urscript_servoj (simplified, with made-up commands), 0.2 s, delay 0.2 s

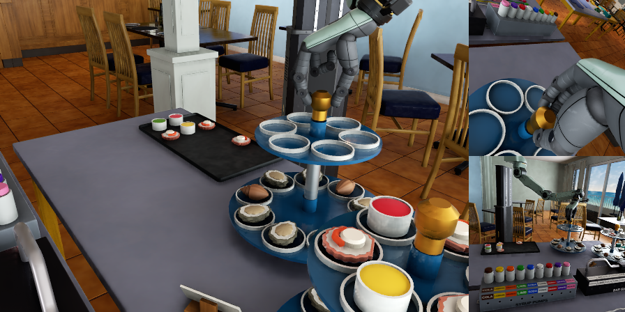R joints 11 54 50 -39 -110 94, 724 -254 299, 1 -1 -100, -45 -89 0, 30, tips 17 30 148, 31 80 150, 8 79 149, -14 52 68. Torso joints 789. Base. Camera 1436 -491 517, -90 9 -43, 10 100 1
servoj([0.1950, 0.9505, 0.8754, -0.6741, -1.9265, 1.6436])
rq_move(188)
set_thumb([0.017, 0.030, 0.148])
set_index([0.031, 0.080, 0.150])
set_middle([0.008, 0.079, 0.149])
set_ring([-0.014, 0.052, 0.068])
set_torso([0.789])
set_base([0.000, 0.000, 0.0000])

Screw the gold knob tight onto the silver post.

servoj([0.1965, 0.9398, 0.8978, -0.6766, -1.9144, 1.5867])
rq_move(193)
set_thumb([0.017, 0.029, 0.148])
set_index([0.030, 0.080, 0.150])
set_middle([0.008, 0.080, 0.149])
set_ring([-0.014, 0.051, 0.068])
set_base([0.000, 0.000, -0.0002])
